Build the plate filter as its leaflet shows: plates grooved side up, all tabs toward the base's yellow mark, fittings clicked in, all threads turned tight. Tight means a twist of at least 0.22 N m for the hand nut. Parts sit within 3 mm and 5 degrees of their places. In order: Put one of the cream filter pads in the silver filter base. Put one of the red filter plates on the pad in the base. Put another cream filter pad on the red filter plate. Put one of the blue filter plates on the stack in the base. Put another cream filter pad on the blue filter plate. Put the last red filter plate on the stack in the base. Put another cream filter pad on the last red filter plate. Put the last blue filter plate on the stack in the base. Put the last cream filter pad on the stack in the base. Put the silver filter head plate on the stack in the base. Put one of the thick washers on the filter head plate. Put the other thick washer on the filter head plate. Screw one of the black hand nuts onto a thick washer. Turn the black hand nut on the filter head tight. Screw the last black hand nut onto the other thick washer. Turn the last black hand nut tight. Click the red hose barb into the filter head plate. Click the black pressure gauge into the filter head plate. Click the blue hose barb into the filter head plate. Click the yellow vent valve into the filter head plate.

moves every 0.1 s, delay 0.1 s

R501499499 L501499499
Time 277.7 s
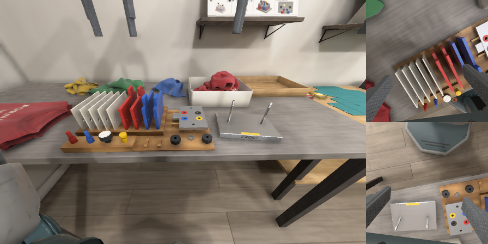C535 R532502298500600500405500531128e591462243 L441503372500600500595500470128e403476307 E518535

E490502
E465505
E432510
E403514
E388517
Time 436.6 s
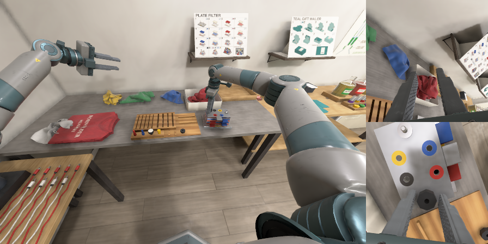C541 R542628424501600500463500407041e589554353 L409552425551535578543411512034e367557292 E482541

R499499499500426500500
R499499498500425500500
R499499498500425500500
R500498498500425500500
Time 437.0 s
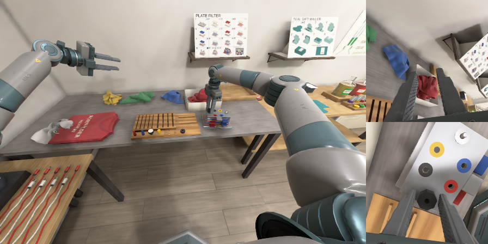C541 R542629424500600500544500410041e589554353 L409552425551535578543411512034e367558292 E482541

R500498499500425500500
R500499499500425500500
R500499499501425500500
R500499498501425500500
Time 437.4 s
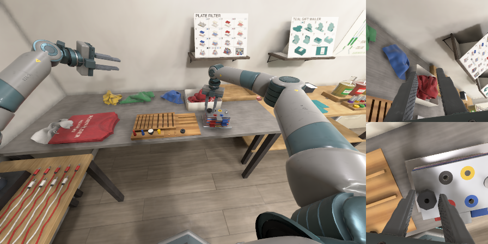C541 R542629424500600500596500473041e589555353 L409552425551535578543411512034e367558292 E482541

R500498499500425500500
R499498498500424500500e494500502 Le504501504
R499498499500424500500
R499499499500425500500
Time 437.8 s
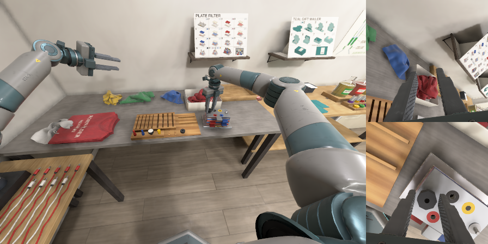C541 R542629424500600500584500555041e589556353 L409552425551535578543411512034e367557292 E482541

R500499499500425500500
R500499498500425500500
R500498498500425500500
R500498498500425500500
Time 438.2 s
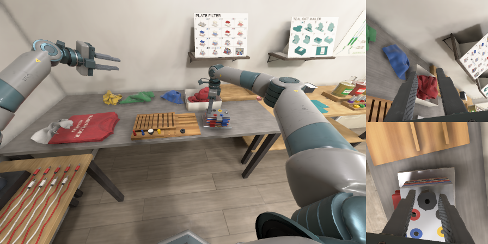C541 R542629424500600500515500599041e589556353 L409552425551535578543411512034e367558292 E482541

R500499499500425500500
R500499499500425500500
R500499499500425500500
R500499498500425500500e495500502
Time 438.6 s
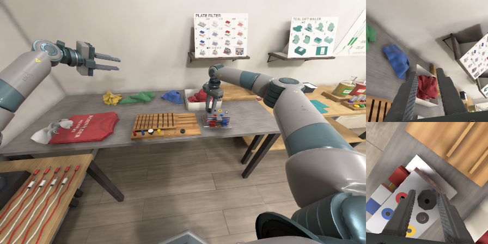C541 R542629424500600500436500577041e589557353 L409552425551535578543411512034e367558292 E482541

R500499498500425500500
R500499498500428500500
R500498499500448500500
R499499499500471500478
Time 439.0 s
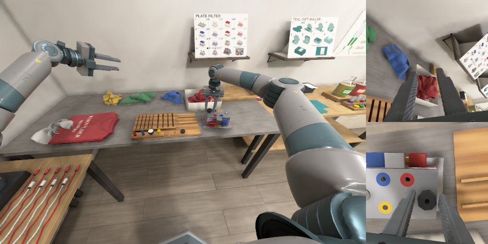C541 R542629424500600499400500505041e589557353 L409553425551535578543411512034e367558292 E482541

hold
hold
hold
R500499498500504500500
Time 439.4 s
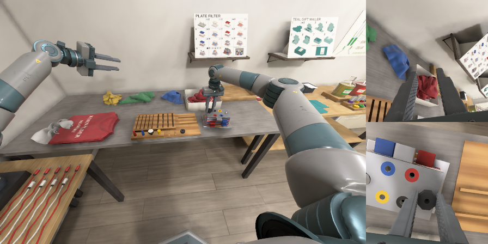C541 R542629424500600499401500489030e589557353 L409553425551535578543411512034e367558292 E482541

R500499498500523500500
R500499498500546500500
R500499498500564500500
R500499498500572500500
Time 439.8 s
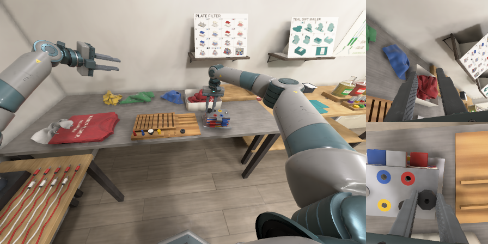C541 R542629424500600499402500518030e589557353 L409553425551535578543411512034e367558292 E482541

R500499498500574500500e495498502 Le503501503
R500499498500575500500
R500499498500575500500
R500499498500575500500
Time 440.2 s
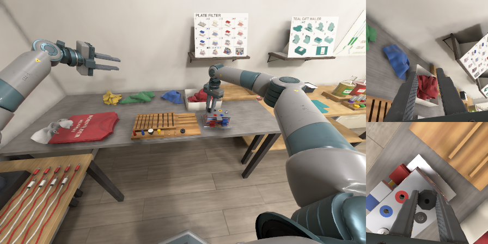C541 R542628424500600500447500585030e589555353 L409552425551535578543411512034e367557292 E482541

R500499498500575500500
R500499498500575500500
R500499498500575500500
R500499498500575500500
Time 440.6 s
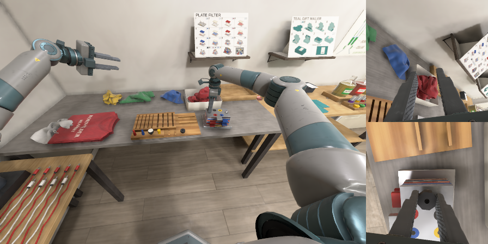C541 R542628424500600500528500596030e589555352 L409552425551535578543411512034e367557292 E482541

R500499498500576500500
R500499498500576500500
R500499498500575501500e495498502
R500499498500575501500
